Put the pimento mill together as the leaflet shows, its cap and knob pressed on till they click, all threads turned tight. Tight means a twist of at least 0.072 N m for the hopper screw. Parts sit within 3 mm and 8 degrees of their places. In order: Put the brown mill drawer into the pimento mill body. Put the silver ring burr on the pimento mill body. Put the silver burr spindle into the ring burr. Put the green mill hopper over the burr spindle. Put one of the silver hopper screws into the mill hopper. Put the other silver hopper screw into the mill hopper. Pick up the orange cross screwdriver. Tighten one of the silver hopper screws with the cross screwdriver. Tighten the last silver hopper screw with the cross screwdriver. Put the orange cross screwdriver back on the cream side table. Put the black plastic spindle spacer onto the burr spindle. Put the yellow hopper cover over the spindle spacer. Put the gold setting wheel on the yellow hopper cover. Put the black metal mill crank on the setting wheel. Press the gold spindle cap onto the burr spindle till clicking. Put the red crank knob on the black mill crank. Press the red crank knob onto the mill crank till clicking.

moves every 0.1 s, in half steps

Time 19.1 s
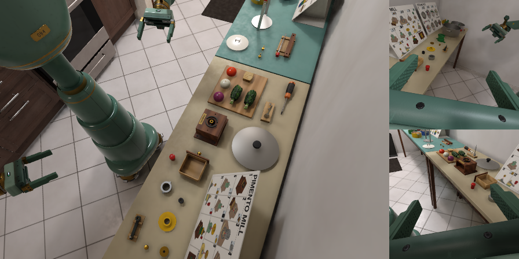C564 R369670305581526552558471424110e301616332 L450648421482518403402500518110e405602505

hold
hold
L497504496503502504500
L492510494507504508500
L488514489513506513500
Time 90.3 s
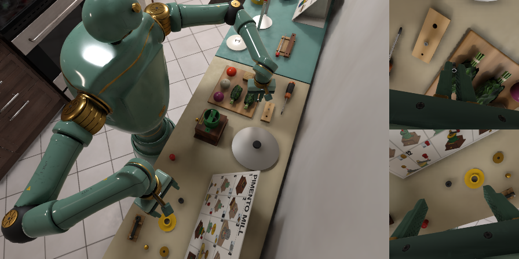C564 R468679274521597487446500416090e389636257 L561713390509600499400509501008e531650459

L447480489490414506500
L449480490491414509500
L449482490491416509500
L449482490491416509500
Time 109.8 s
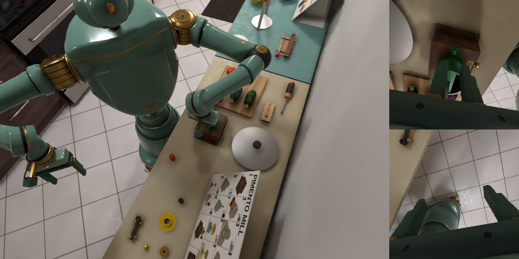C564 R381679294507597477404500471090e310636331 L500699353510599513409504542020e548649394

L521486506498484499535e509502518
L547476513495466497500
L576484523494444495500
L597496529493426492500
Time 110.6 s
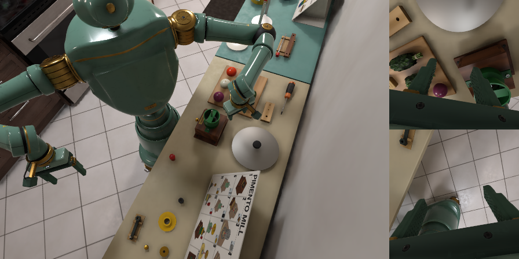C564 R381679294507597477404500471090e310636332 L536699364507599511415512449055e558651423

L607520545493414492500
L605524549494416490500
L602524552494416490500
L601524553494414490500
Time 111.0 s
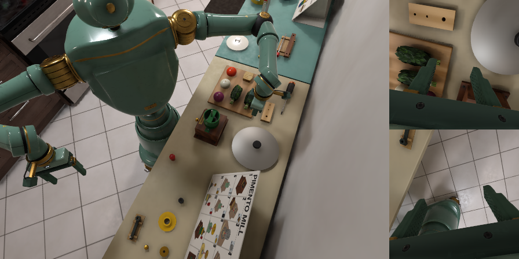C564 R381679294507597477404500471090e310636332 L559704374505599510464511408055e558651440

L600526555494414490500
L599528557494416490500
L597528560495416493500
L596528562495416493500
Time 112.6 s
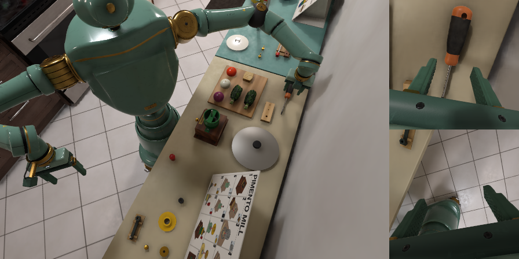C564 R381679294507597477404500471090e310636331 L607723407504600507590500457055e555650453

L495534506502500501500
L496546507
L500548504
L500538504
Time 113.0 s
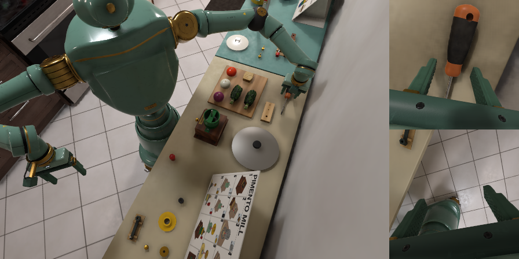C564 R381679294507597477404500471090e310636331 L606732408503600508590501457055e555653451

L500526504
L501512503
L500504500
hold
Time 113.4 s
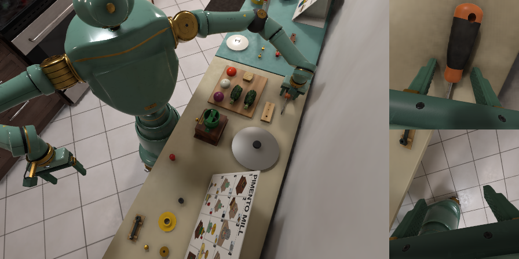C564 R381679294507597477404500471090e310636331 L606735408503600508590501457055e555654450

hold
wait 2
L500498500501500498460
L500498500501500498460
L499498502500500500460
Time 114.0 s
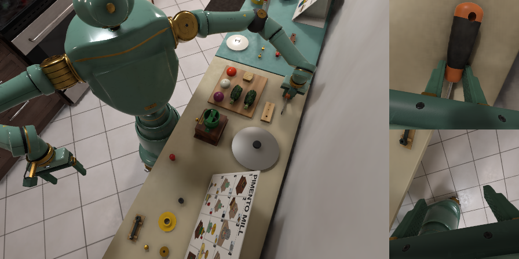C564 R381679294507597477404500471090e310636331 L606735408504600509590500457026e555654451

hold
L500488500
L500470500
L500450500
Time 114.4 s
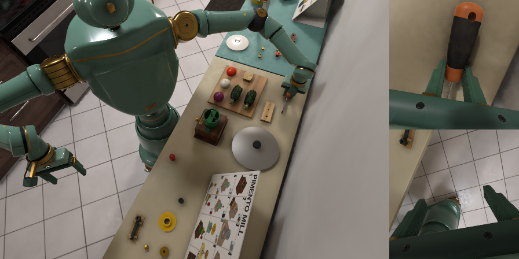C564 R381679294507597477404500471090e310636331 L606732408504600508590500457026e555653451

L498432499
L498430499
L500444500
L499466502
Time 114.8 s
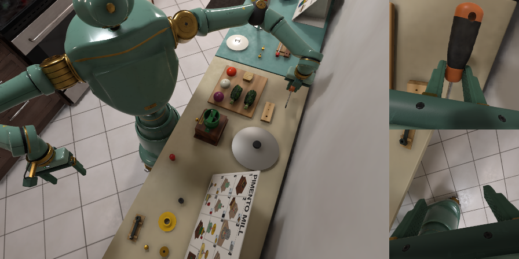C564 R381679294507597477404500471090e310636331 L606719408504600508590500457026e555648455

L500486500
L500496500
hold
hold
B500500503
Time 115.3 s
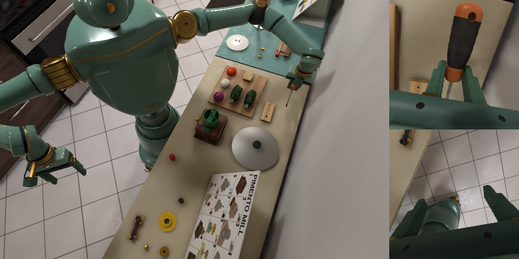C564 R381679294507597477404500471090e310636331 L606717408504600508590500457026e555648455

B500500511
B500499523
B499499535
B499499546
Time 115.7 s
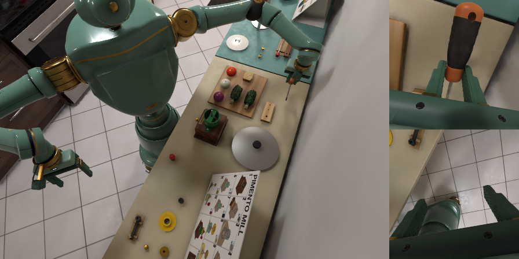C564 R389679292509597477406500465090e316636325 L606717420503600509593501463026e552648464

B499498555
B499498564
B499498570
B499498574
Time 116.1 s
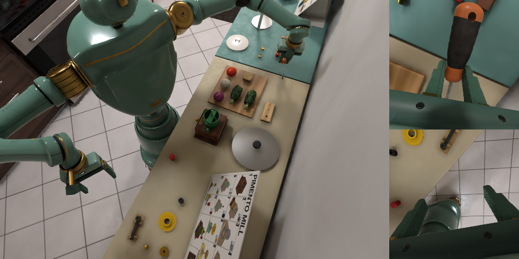C564 R413679288513597479415500448090e334636307 L602717455501600509598500481026e541648488

B499498577
B499498578
B499498576
B499498571
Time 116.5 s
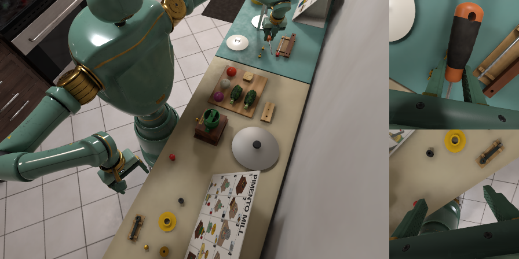C564 R442679291517597483429500430090e362636291 L588717497499600509600500504026e521648514

B499498566
B499498559
B499499549
B500499538
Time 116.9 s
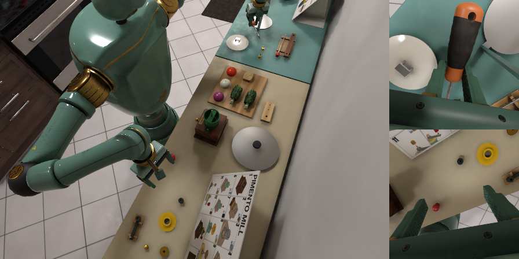C564 R464679297520597486443500418090e385636283 L571717526498600509598500522026e502648531

B500499527
B500500514
hold
hold
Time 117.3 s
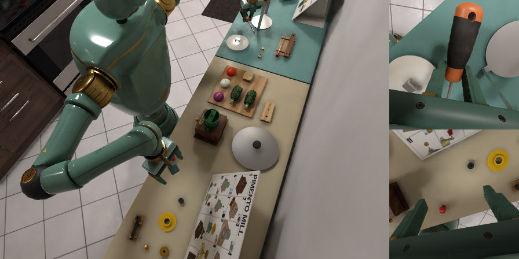C564 R470679300521597487447500415090e392636281 L565717533497600509596500527026e496648535

hold
R498500499500500500470 L491490478496518503500
L481482452493538505500
L474474428489558508500
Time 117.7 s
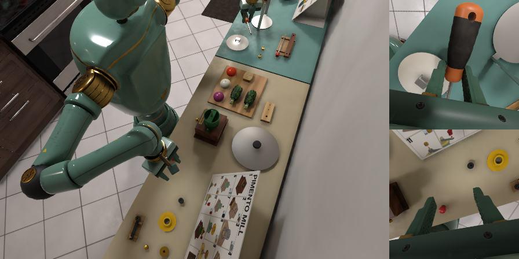C564 R470679299521597487447500415060e392636281 L563715526496600506600503507026e495647535

L467470409484574510500
L466466400481582511500
L465466397479582510500
L463466396478582507500
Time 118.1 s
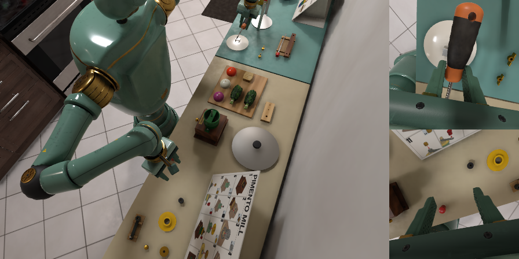C564 R470679299521597487447500415060e392636281 L555708505491600497586507449026e494645536

L463464396478584504500
L462464398476584503500
L463466396476582503500
L465464397475582501500
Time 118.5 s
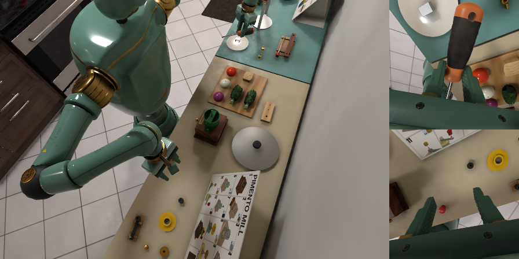C564 R470679299521597487447500415060e392636281 L547700483485598489539496408026e497647534

L465464397472582497500
L463464396471582496500
R502498505501498498500 L463464396471582494500
R511490528504486496500 L465464397471580492500
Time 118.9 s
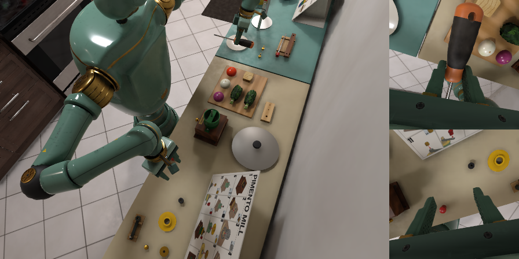C564 R471679300522597488448501414060e392636281 L539693461480596481478476405026e504651528

R522482554510470494500 L465464397467578490500e539512464
R535470585515452488500 L462464398465578489500e541510458
R546462608518440482500 L462464398466578487500
R549460619517434475500 L465464397465576485500
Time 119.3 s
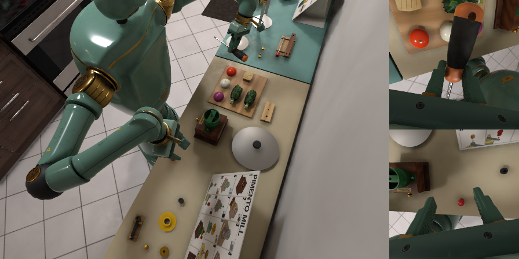C564 R479672320532594508484514402060e398633281 L531685439474592472428462441026e514654519

R550458622517434471500 L466464395464576482500
R549456621515436465500e546482503 L463464396463576481500
R549454621515436463500 L465462397461574480500
R549454621512438459500 L464462399462572478500
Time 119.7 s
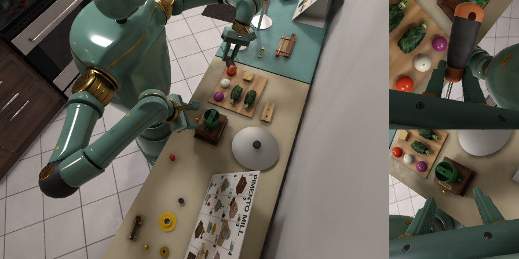C564 R490663346544583535535520408060e409629281 L524677417469588464406467500026e523656504

R549454621512442454500 L465464397461572476500
R548454618511446452500 L464464399459570475500
R542456611509450451500 L466466404461564476500
R533464591507460459500e556506513 L474472424467550481500
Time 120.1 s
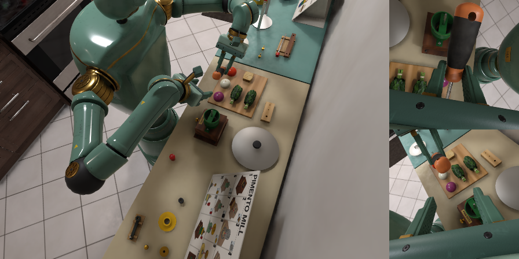C564 R499654370550564558571507430060e424629283 L516670396465583457415492553026e530656487

R523472565505474469500e540500509 L482480446476536486500
R513484536505486482500 L489488472486518493500
L496494491495506497500
hold
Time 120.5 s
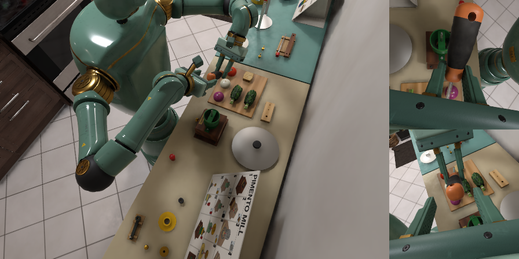C564 R502651376551558564578500437060e430630285 L514668391463581454422501563026e531656481

hold
R511514514
R525528531499500497500
R534536540
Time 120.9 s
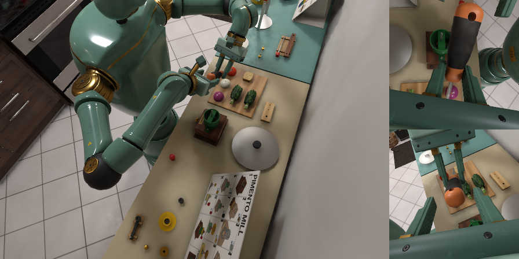C564 R505655380552557564578499437060e434630286 L514668391463581454422501563026e531656481

R533536541
R526530533
R517520524
R507510513
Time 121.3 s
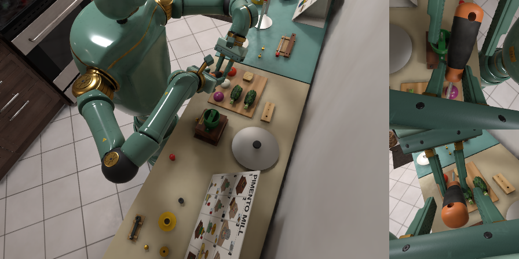C564 R511661387552557564578499437060e443632290 L514668391463581454422501563026e531656481

hold
hold
hold
R500498500500500500460
R500498500500500500460
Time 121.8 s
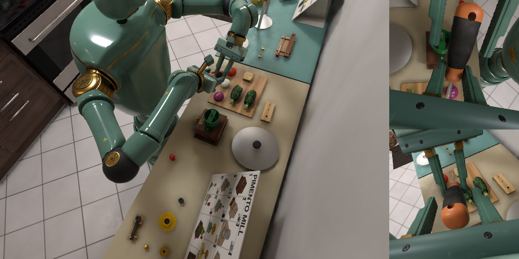C564 R511661387552557564578499437042e444633291 L514668391463581454422501563026e531656481

R500498500500500500460
R497498501500500500490
R497500501500500500490
R497500501500500500490
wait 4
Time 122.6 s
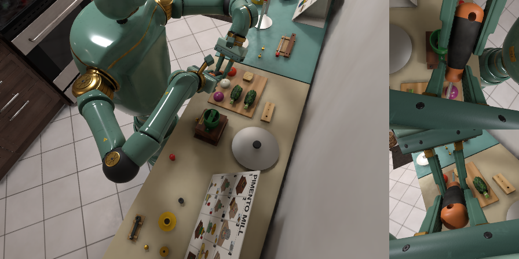C564 R511661387552557564578499437033e444633291 L514668391463581454422501563026e531656481

L500500500500500500529
hold
R500498500
hold
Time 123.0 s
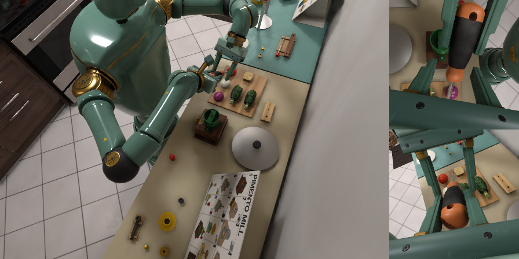C564 R511662387552557564578500437033e444633291 L514668391463581454422501563055e531656481

L502490505
L509478513
L516464522
L520454526
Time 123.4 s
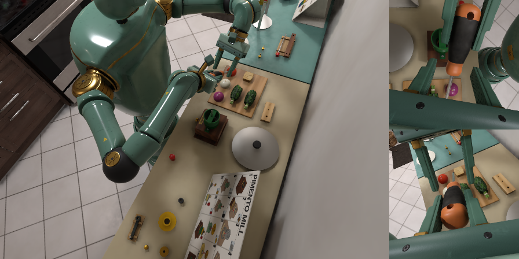C564 R511661387552557564578500437033e444633291 L516664393463581454422501563055e531654483

L519452525
L514462521
L509476513
L504488506
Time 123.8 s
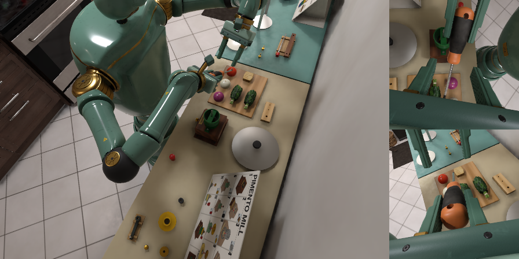C564 R511661387552557564578500437033e444633291 L520656398463581454423501563055e531648485

hold
hold
R498502499487490495500 L504506518510486503500
R499504497472478488500 L512516538518468505500
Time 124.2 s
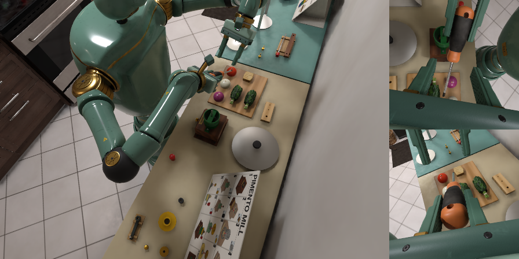C564 R511662387551559563579496439033e444632291 L520656399464582455420498560055e531648486

R502506496457466483500 L519524559527452505500
R503510495445456481500 L523528574533440506500
R502510492442448482500 L526530581535432506500
R501510489443444484500 L528530582533430506500
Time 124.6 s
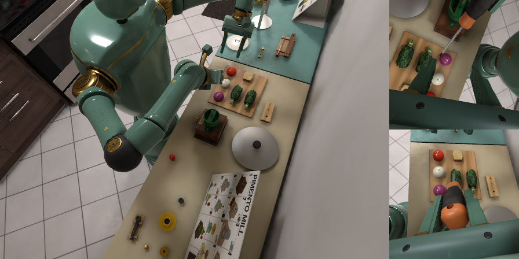C564 R511664385541575552591468474033e449622296 L526662414479590462403485519055e527647498

R501510489445440485500 L527530583530428502500
R500510491447436489500 L525532582527426500500
R500510491450434493500 L525530582523424498500
R501508489454432494500 L527530583521424495500
